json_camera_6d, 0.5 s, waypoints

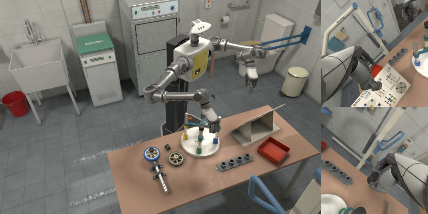R 331 137 1542, 6 78 62, 44 54 -72, 24, tips 15 30 134, 25 70 135, 5 72 136, -11 65 132. L 620 -134 1710, 5 78 62, -14 -61 78, 41, tips 12 -11 134, 16 -90 135, 7 -47 80, -11 -44 71. Base. Camera 2207, -3 -75 -66
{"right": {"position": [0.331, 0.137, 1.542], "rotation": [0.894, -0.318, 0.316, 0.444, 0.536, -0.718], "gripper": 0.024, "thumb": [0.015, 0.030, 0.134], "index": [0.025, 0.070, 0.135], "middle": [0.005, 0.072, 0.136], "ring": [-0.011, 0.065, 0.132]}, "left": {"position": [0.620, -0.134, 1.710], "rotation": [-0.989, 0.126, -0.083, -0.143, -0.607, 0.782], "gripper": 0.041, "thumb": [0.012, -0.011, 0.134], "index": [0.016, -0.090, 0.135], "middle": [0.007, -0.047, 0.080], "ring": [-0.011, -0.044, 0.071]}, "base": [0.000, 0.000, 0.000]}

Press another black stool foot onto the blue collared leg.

{"right": {"position": [0.393, 0.052, 1.622], "rotation": [0.873, -0.346, 0.343, 0.483, 0.526, -0.700], "gripper": 0.009, "thumb": [0.017, 0.066, 0.119], "index": [0.022, 0.047, 0.126], "middle": [0.006, 0.059, 0.130], "ring": [-0.011, 0.065, 0.132]}, "left": {"position": [0.620, -0.134, 1.709], "rotation": [-0.989, 0.125, -0.083, -0.143, -0.607, 0.782], "gripper": 0.041, "thumb": [0.012, -0.011, 0.134], "index": [0.016, -0.090, 0.135], "middle": [0.007, -0.047, 0.080], "ring": [-0.011, -0.044, 0.071]}, "base": [0.000, 0.000, 0.000]}
